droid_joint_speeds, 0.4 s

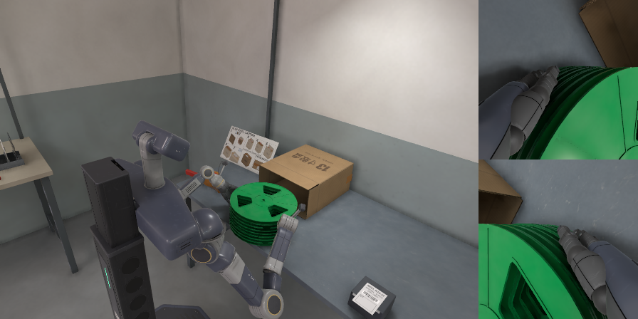R joints 52 46 -64 97 61 -70 111, 560 -115 100, 28 93 -25, 46 -36 -81, 30, tips 55 104 74, 26 143 97, 5 155 100, -17 146 96, -40 123 85. L joints 39 35 -41 96 52 -81 102, 560 116 99, 26 -93 -24, -47 -34 81, 29, tips 55 -104 74, 27 -144 97, 4 -152 103, -18 -144 99, -40 -123 85. Torso joints 401. Base. Camera -329 -800 996, 60 65 -46, 74 -67 2

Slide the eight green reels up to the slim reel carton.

[0.00, 0.00, 0.00, 0.00, 0.00, 0.00, 0.00, 0.84, 0.000, 0.000, 0.000, 0.000, 0.000, 0.000, 0.000, -0.006, 0.002, 0.000, 0.000, 0.000, 0.000, 0.000, 0.000, 0.00, 0.00, 0.00, 0.00, 0.00, 0.00, 0.00, 0.85, 0.000, 0.000, 0.000, 0.000, 0.000, 0.000, 0.002, -0.003, -0.005, 0.001, -0.002, -0.004, 0.000, 0.000, 0.000, 0.000, 0.001, 0.025, 0.000]
